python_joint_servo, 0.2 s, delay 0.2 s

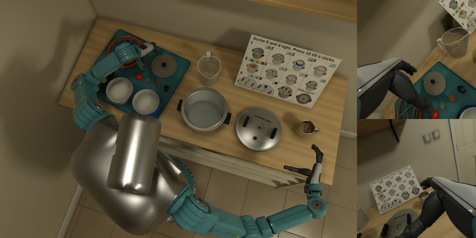R joints 19 42 17 68 98 -68 1, 514 -434 219, 22 88 -42, 97 -23 3, 96, tips 15 -30 113, 21 123 113, 4 123 114. L joints 17 50 0 130 39 -99 38, 419 358 247, 0 1 -100, -98 -20 0, 96, tips 15 9 124, 21 -103 125, 4 -104 125. Torso joints 418. Base. Camera 60 -233 1395, 19 24 -95, 67 -74 -5
right.servo_j([0.338, 0.731, 0.291, 1.193, 1.717, -1.192, 0.018])
right.gripper.move(0.096)
right.move_thumb(0.015, -0.030, 0.113)
right.move_index(0.021, 0.123, 0.113)
right.move_middle(0.004, 0.123, 0.114)
left.servo_j([0.299, 0.866, 0.008, 2.272, 0.683, -1.734, 0.655])
left.gripper.move(0.096)
left.move_thumb(0.015, 0.009, 0.124)
left.move_index(0.021, -0.103, 0.125)
left.move_middle(0.004, -0.104, 0.125)
torso.move(0.418)
base.move(0.000, 0.000, 0.000)

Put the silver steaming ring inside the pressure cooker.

left.servo_j([0.165, 0.875, 0.125, 2.106, 0.620, -1.632, 0.670])
left.gripper.move(0.061)
left.move_thumb(0.015, -0.011, 0.124)
left.move_index(0.021, -0.083, 0.126)
left.move_middle(0.004, -0.083, 0.125)
